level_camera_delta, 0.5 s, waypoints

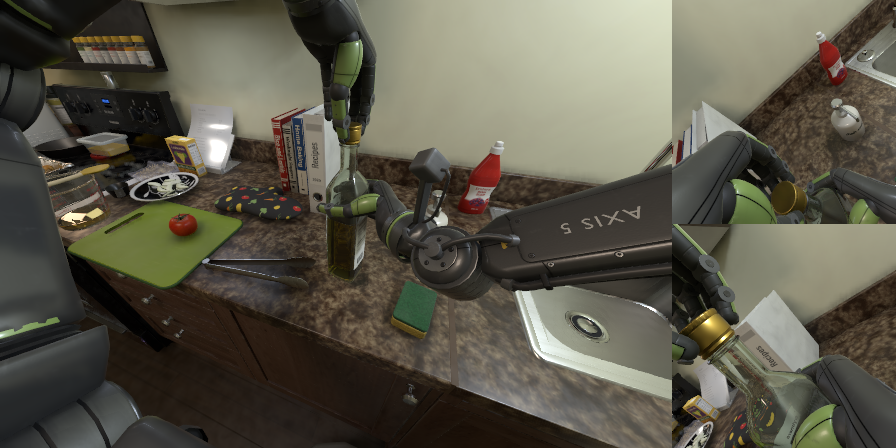R -3 207 340, -87 23 44, 45 -1 89, 39, tips 15 12 124, 21 67 124, 3 65 125, -13 71 122, -28 87 110. L 20 87 326, 1 100 -3, -47 -2 -88, 24, tips 15 -27 124, 21 -67 126, 3 -66 125, -12 -60 122, -28 -62 110. Head 20 38. Camera 422, 0 62 79, 100 0 0

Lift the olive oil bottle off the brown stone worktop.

R500499500500500499485t502524498i500485496m501488495r500493498l500501499 L497503499500613497485t501479493i499514496m501507497r500500500l500500500 E500500
